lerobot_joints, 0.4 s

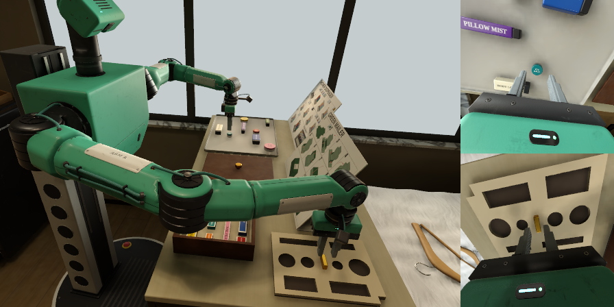R joints 87 17 -93 47 -90 85 -66, 792 -178 881, 0 1 -100, -99 -10 0, 26. L joints 116 100 -121 118 -97 87 25, 387 546 886, 0 0 -100, 11 -99 0, 45. Torso joints 586. Base. Camera 608 -749 1469, -14 86 -49, 98 19 4
{"right_j1.pos": 86.7, "right_j2.pos": 16.9, "right_j3.pos": -92.7, "right_j4.pos": 46.7, "right_j5.pos": -89.7, "right_j6.pos": 84.6, "right_j7.pos": -66.0, "right_grip.pos": 23, "left_j1.pos": 116.0, "left_j2.pos": 100.1, "left_j3.pos": -120.6, "left_j4.pos": 118.0, "left_j5.pos": -96.6, "left_j6.pos": 87.4, "left_j7.pos": 25.4, "left_grip.pos": 40, "t1.pos": 586.3, "forward.pos": 0.0, "left.pos": 0.0, "turn_left.pos": 0.0}

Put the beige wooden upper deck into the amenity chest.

{"right_j1.pos": 84.3, "right_j2.pos": 16.5, "right_j3.pos": -93.2, "right_j4.pos": 45.5, "right_j5.pos": -90.4, "right_j6.pos": 82.1, "right_j7.pos": -66.6, "right_grip.pos": 23, "left_j1.pos": 116.0, "left_j2.pos": 100.1, "left_j3.pos": -120.6, "left_j4.pos": 118.0, "left_j5.pos": -96.6, "left_j6.pos": 87.4, "left_j7.pos": 25.4, "left_grip.pos": 40, "t1.pos": 586.4, "forward.pos": 0.0, "left.pos": 0.0, "turn_left.pos": 0.0}
